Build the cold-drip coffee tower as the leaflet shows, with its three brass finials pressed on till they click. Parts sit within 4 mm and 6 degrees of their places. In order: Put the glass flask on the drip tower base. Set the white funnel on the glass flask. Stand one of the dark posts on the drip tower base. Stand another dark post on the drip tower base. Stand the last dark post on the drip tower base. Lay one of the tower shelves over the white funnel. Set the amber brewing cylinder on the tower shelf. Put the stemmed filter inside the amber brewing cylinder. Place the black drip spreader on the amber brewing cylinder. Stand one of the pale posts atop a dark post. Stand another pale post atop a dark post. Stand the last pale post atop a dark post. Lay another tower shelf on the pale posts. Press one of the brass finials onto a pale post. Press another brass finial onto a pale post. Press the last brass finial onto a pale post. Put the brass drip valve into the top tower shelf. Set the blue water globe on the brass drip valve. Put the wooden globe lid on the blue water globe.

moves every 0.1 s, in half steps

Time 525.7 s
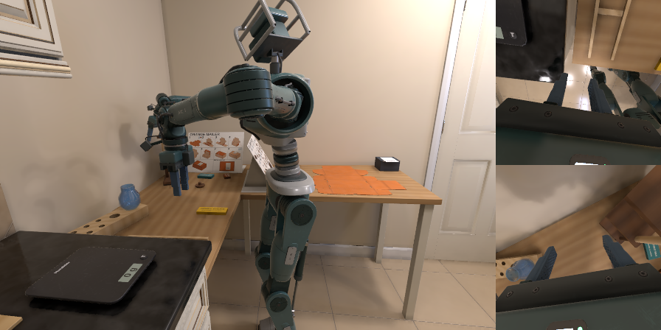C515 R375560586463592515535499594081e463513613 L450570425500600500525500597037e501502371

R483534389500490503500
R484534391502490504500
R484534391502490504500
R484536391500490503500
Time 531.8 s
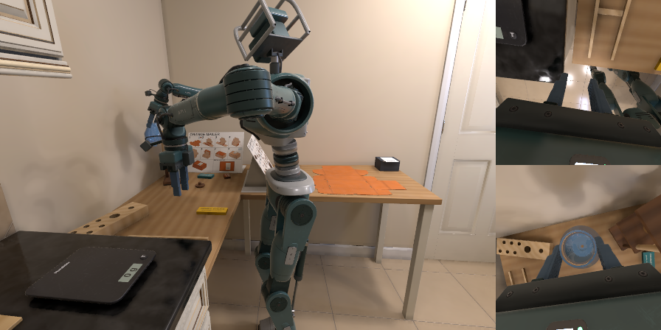C515 R378539581454588507514500599056e465508615 L450570425500600500525500597037e501502371

R521458606
R519460605
R521460603
R521460603
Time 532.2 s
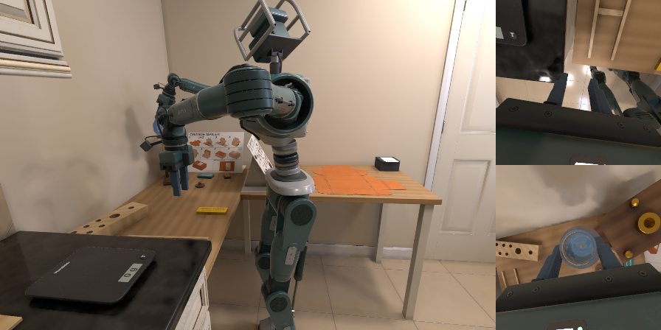C515 R382531603454589507514500599056e475507622 L450570425500600500525500597037e501502371

R522460605
R521458606
R521462606
R521466603
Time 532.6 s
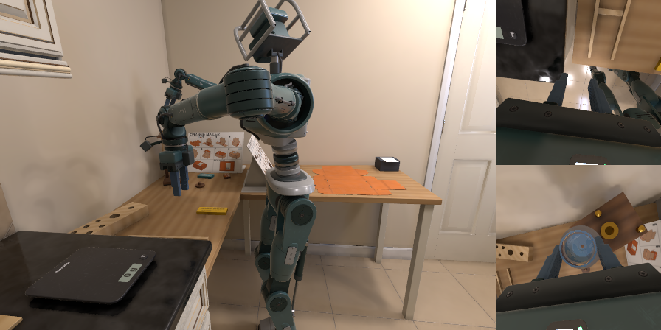C515 R386523625454589507514500599056e480505625 L450570425500600500525500597037e501502371

R520480595500500503500
R517496582
R509516557
R504526529
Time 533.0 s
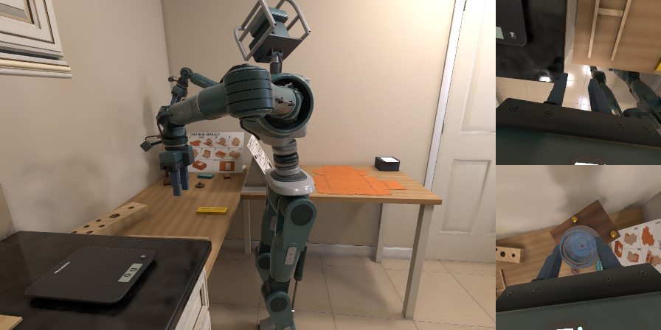C515 R390521642453588507514500599056e483505627 L450570425500600500525500597037e501502371

R501520511
hold
hold
hold
hold
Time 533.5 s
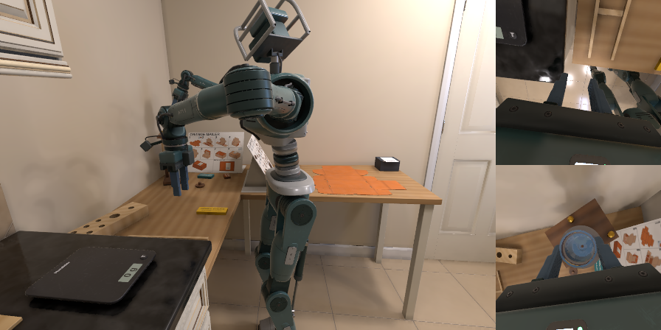C515 R390524644453588507514500599056e483506627 L450570425500600500525500597037e501502371

hold
R500498497
hold
hold
hold
